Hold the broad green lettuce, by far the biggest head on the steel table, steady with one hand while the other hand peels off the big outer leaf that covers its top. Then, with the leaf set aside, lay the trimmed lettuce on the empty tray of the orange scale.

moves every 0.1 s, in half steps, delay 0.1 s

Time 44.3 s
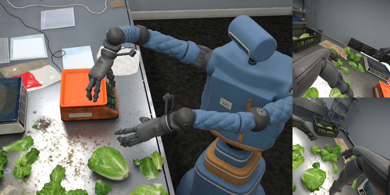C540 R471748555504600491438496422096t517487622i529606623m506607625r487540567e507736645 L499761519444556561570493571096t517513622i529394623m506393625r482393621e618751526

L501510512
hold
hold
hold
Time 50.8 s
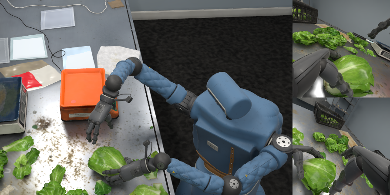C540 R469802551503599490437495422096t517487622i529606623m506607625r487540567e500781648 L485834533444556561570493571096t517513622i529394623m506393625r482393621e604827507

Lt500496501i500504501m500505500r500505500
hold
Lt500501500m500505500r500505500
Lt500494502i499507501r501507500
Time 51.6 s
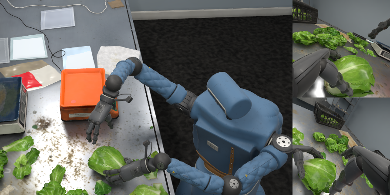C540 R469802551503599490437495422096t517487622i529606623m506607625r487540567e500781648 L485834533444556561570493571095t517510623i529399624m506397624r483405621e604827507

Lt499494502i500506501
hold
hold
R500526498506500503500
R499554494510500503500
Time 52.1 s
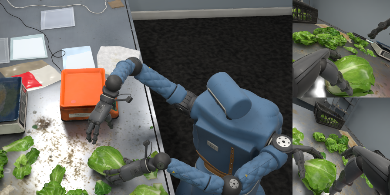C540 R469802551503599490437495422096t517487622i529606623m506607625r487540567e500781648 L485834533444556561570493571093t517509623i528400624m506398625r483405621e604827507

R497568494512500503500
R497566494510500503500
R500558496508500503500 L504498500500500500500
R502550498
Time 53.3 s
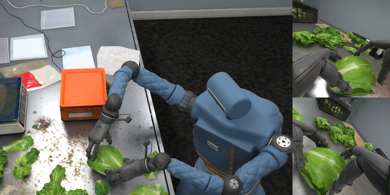C540 R467826550500600500438500422096t517487622i529606623m506607625r487540567e497786647 L485834533444556561570493571088t517507624i528403625m506400625r483406621e604828507

Rt500505502i499495502m500494500 Lt499497500i501502500m500502500
Rt500511502i499489501m500489500 Lt499498500i501501500m500501500
Rt500511501i499489501m500488500
R504498500502500500500t500511500i499488500m500488500 Lt500498501
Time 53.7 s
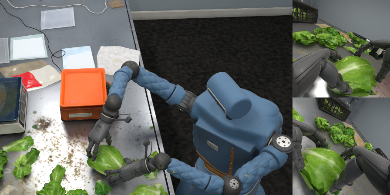C540 R467826550500600500437500422093t517492623i529603624m506601625r487540567e497786647 L485834533444556561570493571088t516507623i528404624m506401625r483408621e604828507

Rt500504501i500496501m500497500 Lt500498501
Rt500515502i499492502m500493500r500500498 Lt501498501
Rt501528501i499487502m500488500r500500497 Li500496501m500499500r499492500
Rt502531500i499485502m500486500r500500497
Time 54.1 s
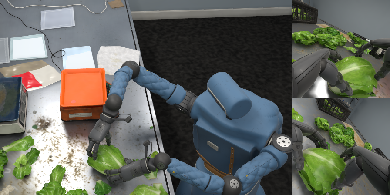C540 R467825550500600500437500422080t516499624i528596625m506594624r487540566e497785647 L485834533444556561570493571090t516509623i528404624m506401625r483407621e604828507

Rt502530499i499485501m500487499r500500497 Lt500497501
R502508500t503527498i499485500m500488499r500500497
Rr500500497 Lt500497500
Rt503527497i499485500r500500497 Lt500496500
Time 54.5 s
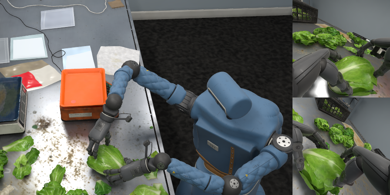C540 R467825550499600499437499422068t515506625i528592625m506588624r487540562e497785647 L485834533444556561570493571091t517508623i528400625m506400625r483400621e604828507

hold
Rt503527497r500501497 Lt499496501
hold
Lt499496501
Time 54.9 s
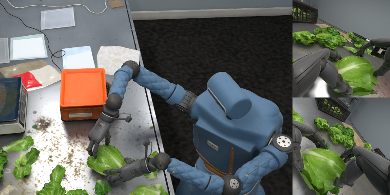C540 R467825550499600499437499422067t515506624i528592625m506587624r487541558e497785647 L485834533444556561570493571091t517508623i528400625m506399625r483400621e604828507

R504506500t503525498r500501499
Lt499496501
R502498500500500500500
Lt499495501
Rt503527497i499483500m500491499r500501499 Lm500501500
hold
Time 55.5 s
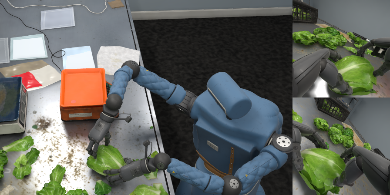C540 R467825550499600499437498422065t515507624i528592625m506585624r487542557e497785647 L485834533444556561570493571091t517507623i528400625m506399625r483400621e604828507

hold
Rt503524497i499484500 Lr500501500
Rt503519498i499487500m500496500 Lt500498500i500503499m500501500r500505500
Rt502516499i499488500m500497501 Lt500499500
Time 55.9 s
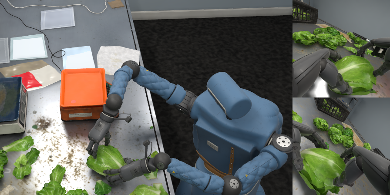C540 R467825550499600499437498423064t515508624i528592625m506584624r486543556e497785647 L485834533444556561570493571091t517507623i528400625m506399624r483401621e604827507

Rt502513499i499490500m500499501 Lt500497501i500499500
Rt501509500i499491500m500501501 Lt500491502i500500501m500502500
Rt501506500i500493500m500502501 Lt500490502i500502501
Rt501504500i500494500m500503501
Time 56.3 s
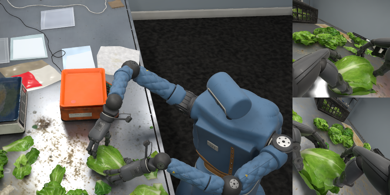C540 R467825550499600499437498423065t516507624i528593625m506584624r486543556e497785647 L485834533444556561570493571090t517506623i528401625m506399624r483405621e604827507

R506498499t501502500i500495500m500504501r500499501 L504498500m500503501
R508498499r500499502 L506498499e502496496
R515498496t500502500r500499503 L510498497e507490491
R519498494t500504500i500494501m500501501r500499503 L515498496t500493501e510492487
R521498493t500508500i500493501m500499501r500500501 L519498494e512494485
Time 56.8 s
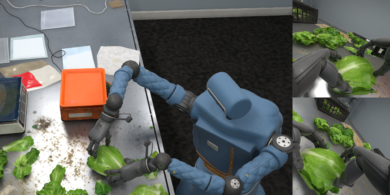C540 R468825550499600499437498423068t516505624i528592624m506587624r487542558e497785647 L486834533444556561570493571088t517505624i528401625m506399625r483405621e605826505

R521498493t501510500m500498500r500501499 L519498494e512494485
R521500493t502511500i500492500m500497500r500501498 L517498494i500502501m500504500r500501500e512492487
R519500494t502510500 L515498496e509492489
R515500496m500496500r500500499 L510498497e505496495
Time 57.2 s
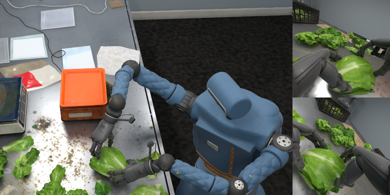C540 R471824548499600499437499423067t515506624i528592625m506587624r487542558e498784646 L489834531443556561570493571086t517503624i528402625m506399625r483405621e608824501

Rt501508500i500493500m500497500r500500499
Rt501507500m500498500
Rt501506500i500494500
Rt501505500i500495500m500499500r500500501 Li500501500
Rt501502500i500498500r500500501 Lt500498500m500501500
Rt500500501i500501500m500501500r500500499 Lt500501500i500499500m500499500
Rt500499500r500500499 Lr500499500
Rt500499500i500502500m500502500 Lt500501500i500498500m500498500r500498500
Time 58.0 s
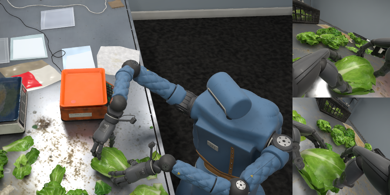C540 R472824548499600499437499423068t515505623i528592624m506587624r486543557e498784646 L490834531444556561570493571086t517504624i528402626m506400624r483405621e609823500

Rt500498500i500502500m500503500 Lt500502500i500498499m500497500r500497500
Rt500496500i500504500m500505500 Lt500503500i500497499m500496500r500495500
Rt501491500i501506501m500512501r500499505 Lt500507498i500495498m500495500r499490500
Rt502489499i501509500m500515500r500498506 Lt500507498i501493498r499491500
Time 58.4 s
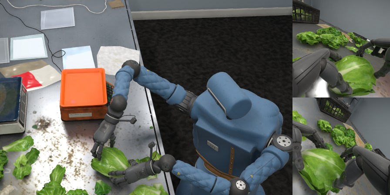C540 R472825548499600499437499422075t515502624i528595624m506591624r486542556e498784646 L490834531444556561570493571093t517508623i528402626m506396625r483402621e609823500

Rm500509500r500498507 Lt500504499
Rr500499505
Ri500499500r500500504 Li500498499
Rm500499500 Lt500499500
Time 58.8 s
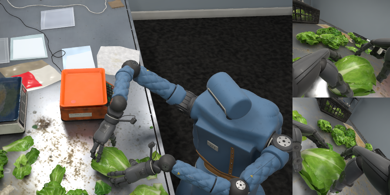C540 R472825548499600499437499422096t516492623i529604624m506604624r487540564e498784646 L490834531444556561570493571096t517514622i529396624m506393625r482393621e609823500

hold
hold
hold
hold
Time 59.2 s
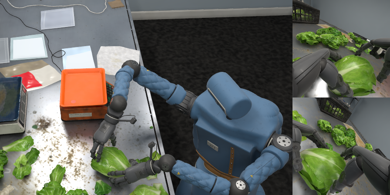C540 R472825548499600499437499422096t517491623i529603624m506603624r487540566e498784646 L490834531444556561570493571096t517513622i529398625m506393625r482393621e609823500

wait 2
L500498504
L497496508500502500500e493490507
R501496504 L495496511e491484509
R499496506 L495496511e491486511
R497496508502500498500 L495496511i501495498e491490511
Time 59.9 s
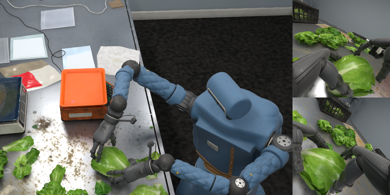C540 R472825548499600499437499422096t517491623i529603624m506603624r487540566e498784646 L489834532444556561571493571096t517513622i529398625m506393625r482393621e608821501

R497498510 L495496509500502500500i501495498e491490511
Li501494498e493494507
L501496504
Li500497499
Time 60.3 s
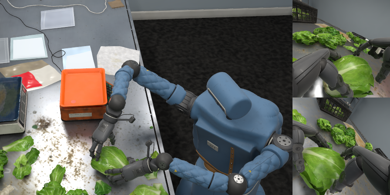C540 R471825550500600500437500422096t517491623i529603624m506603624r487540566e498784647 L487834534445556562571493570096t517513621i529395624m506393625r482393621e607818503

Li500501500
hold
Lt500497501i500503501m500501500
Lt500487502i499510501m500505500r500505500
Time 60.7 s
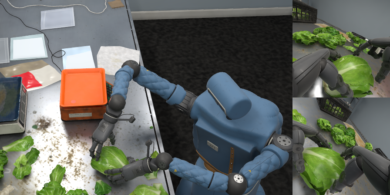C540 R471825550500600500437500422096t517491623i529603624m506603624r487540566e498784647 L487834534445556562571493570096t517513621i529394623m506393625r482393621e607818503

R502498502 Lt500493502
R500500502 Lt500493502i500503501m500501500r500505500
R500500504 Lt500490503i500503502m500501501r500505500
Lt500488503i500504502m500501501
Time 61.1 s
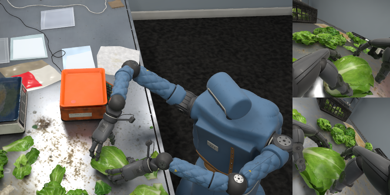C540 R471825550500600500437500422096t517491623i529603624m506603624r487540566e498785647 L487834534445556562571493570096t517510623i529398624m506395624r483399621e607818503

R502500502 Lm500502501
Lt499492501i500505501m500503500
Ri500499500
hold
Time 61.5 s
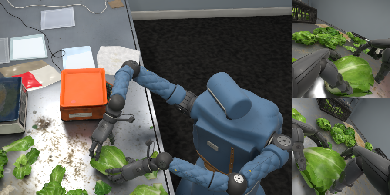C540 R471826550500600500437500422096t517491623i529604624m506603624r487540566e498785647 L488833534445556562571493570093t517507623i529399625m506395625r483402621e607818503

Ri500498500
Rt500501500i500497501m500498500
R501498504500502500500t500509501i499491502m500493501
R503498510500506500500t500514501i499486501m500488500
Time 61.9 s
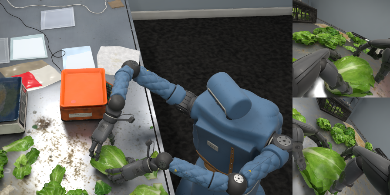C540 R471826550500600500437500422095t517491623i529603624m506602624r487540566e498785647 L487833534445556562571493570093t517507623i528400625m506396625r483402621e607818503

R502498512502508500500t500510501i499489501m500493501
Rt500508501i500494501m500497500r500500499
R503502504502500498500t501517500i499489501m500492500r500500497 Li500502501
Rt501528498i499484501m500487499
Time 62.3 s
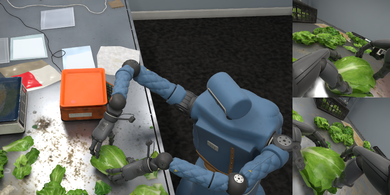C540 R471825552500600500434500425075t517504624i528596625m506594625r487540566e498785648 L488833534445556562571493570091t517506623i528401625m506396625r483402621e607818503

Rt502528497i499483501m500486499r500500497 Li500502501
Rt502528496i499482500m500486498r500500497 Li500502500
Rt502519497i499485500m500491499r500500497 Lt498494501i500503500
Rt502509499i499490500m500499500r500500497 Li501503500
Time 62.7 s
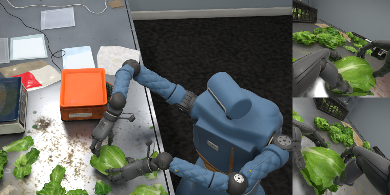C540 R470825552499600499434499425060t516511624i528593625m506584623r487541562e498785649 L488833534445556562571492570091t518506623i528400625m506396625r483402621e607818503

Rt502503500i499493501m500505502r500500497 Lt497494501i501502501m500502501
R504502500t502502500i500494500m500506501 Li501502501
R504500500t501501500i500495500m500506501r500501499
R502498500t500501500i500496500r500501500
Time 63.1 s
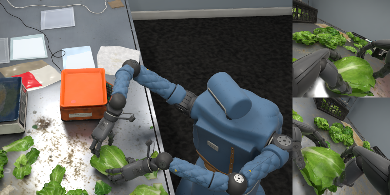C540 R470825552500600499434499425065t516508624i528592624m506587624r487541558e498785649 L488833533445556562571493570091t516506623i528401625m506396625r483402621e607818503

Rt500501500i500497501r500501502
R504498500t500501500r500500503
R504498500t501501500r500499503 Lt500493501i501501500
Rt501504500i500496500m500498500
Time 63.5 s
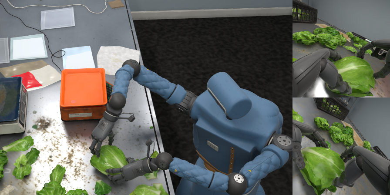C540 R470824552500600500434500425067t516507624i528592625m506589624r487541561e498785648 L488833534445556562571493570091t515506623i528401625m506396625r483402621e607818503

Rt501507500i500495500m500497500r500500499
Rt501508500i500494500m500497500r500501498
Rt501507500m500497500r500500497 Lt502493501i501502500
Rt501505500m500499500r500501498
Rt501503500i500495500
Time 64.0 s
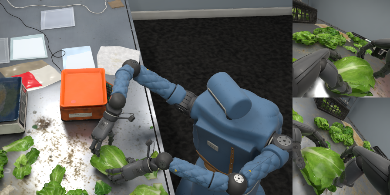C540 R470824552500600500434500425065t516508624i528591624m506586624r487541559e498785648 L488833534445556562571493570091t516506623i528401625m506396625r483402621e607818503

Rt500502500i500498500r500500501
Rt500501500i500501500
Rt500499500m500501500
Rt500498500i500502500m500502500
Rt500498500i500502500m500503500
Rt500497500i500504500m500504500
Rt501490500i501506500m500511500r500499503
Rt501487500i501509500m500517500r500499505
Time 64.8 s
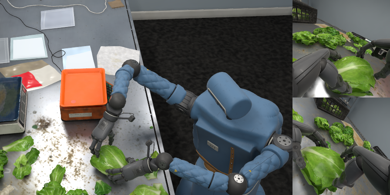C540 R471825552500600500434500425073t516504624i528596624m506591624r487541560e498785648 L488834533445556562571493570090t517505623i528401625m506396625r483402621e607818503

R502498500m500512500r500499505
Rm500504500
Ri500501500m500498500r500500502
Ri500499501 Lt499493501i501504501m499504500r500502500
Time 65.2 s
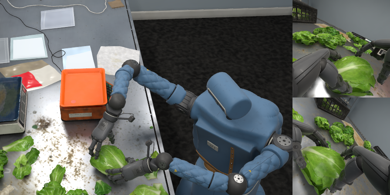C540 R470825552501600501434501425096t517492623i529604624m506604624r487540565e498785648 L487834534445556562571493570090t517505623i528400625m506396625r483402621e607818503

Ri500497501
Rr500500501
R504498500
R504500502500502500500 Lt499493501i501503500m499503500r500501500
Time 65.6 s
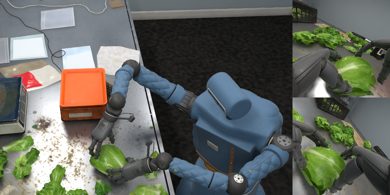C540 R470825552501600501434501425094t517492623i529603625m506602624r487540567e498785648 L487834534445556562571493570088t517504623i528401625m506397625r483404621e607818503

R504504502500504500500 Li501503500m499503500
R504504502 Li501503500m499503500
R504504502500502500500i500498500 Lt499493501i501503501
R502506502 Li501502501
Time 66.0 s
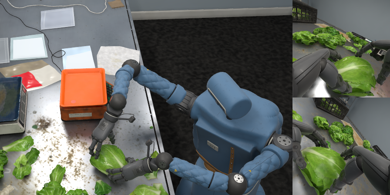C540 R471825552500600500433500426094t517492623i529603624m506602624r487540567e498785648 L488834534445556562571493570087t517504623i528403625m506398625r483405621e607818503

R502506502502502500500 Li501502501
Lt499493501i501502500
Ri500497501 Li501502500
Li501502500
Rt500501500i500496501m500499500 Li501502500
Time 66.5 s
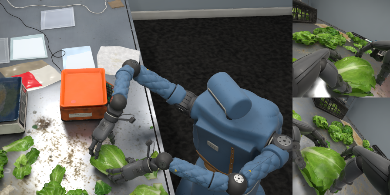C540 R471826552500600500432500427094t517492623i529603624m506602624r487540567e498785649 L488834534445556562571493570087t516504623i528403625m506398625r483405621e607818503

Rt500506500i499491501m500493500 Li501502500
Rt500512500i499486501m500488500 Li501502501m499502501
R504502502502500498500t500512500i499485501m500488500 Li501501501m499502501
Rt500507500i499490501m500493501 Li501501500m499502500
Rt501510501i500494501m500495500r500500498 Li502501500m499502500
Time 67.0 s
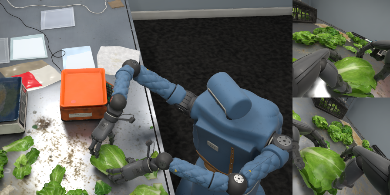C540 R470826552499600500432499427078t516501623i528596624m506595624r487540567e498785649 L488834534445556562571493570087t516504623i528403625m506398625r483405621e607818503

Rt501521501i499489502m500490500r500500497 Li502501500m499502500
Rt502529499i499484502m500486499r500500497 Li502501500m499502500
Rr500500497 Lt501493501i501501500m499502500
Rt502528497i499483500m500487499r500500497 Li501501500m499502500
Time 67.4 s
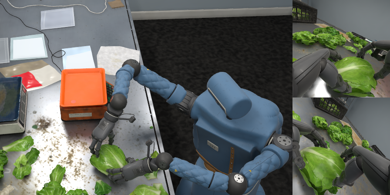C540 R470825553499600499432499427068t516507624i528593625m506589624r487540564e498785649 L488833534445556562571493570086t516503623i528403625m506398625r483405621e607818503

Rt503527496i499483500m500488499r500500497 Li501501501m499502501
Rt503527496i499483500m500488499r500500497 Lt499494501i502502501m499503501
Rt503527496i499482500m500488499r500500497 Li501502501m499503501
Rt503527495i499481499 Li502502500m499503500
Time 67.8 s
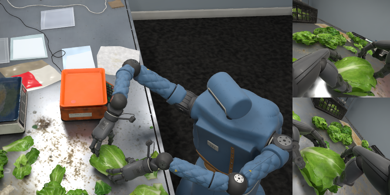C540 R470825552499600499432498427062t515510624i528592625m506584623r487540559e498785649 L488833533445556562571493570086t517503624i528403625m506398625r483405621e607818503

Rt503525496i499482499m500492499r500501498 Li502502500m499503500
Rt503522497i499484500m500494500 Lt498494501i502501500m499503500
Rt503511498m500497500r500501499 Li502501500m499502500
R506512501t502496501i499493500m500503501r500501498 Li502501500m499502500
Rt502486501i500497500m500507501 Li502501500m499503500
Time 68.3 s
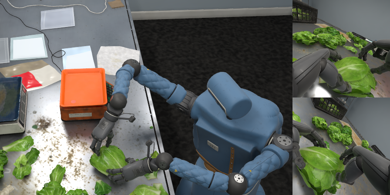C540 R470825552499600499432499427041t515524622i527587625m506577623r487541557e498785649 L488834533445556562571493570086t516503624i528403625m506398625r483405621e607818503

R506510501t502485501i500499500m500508501r500500502 Li502501500m499503500
Rm500505501r500499505 Lt500494501i502501501m499502501
R506508503t500495500i500498500r500498510 Li502501501m499502501
R506506503i500497500m500501500r500499508 Li502501500m499502500
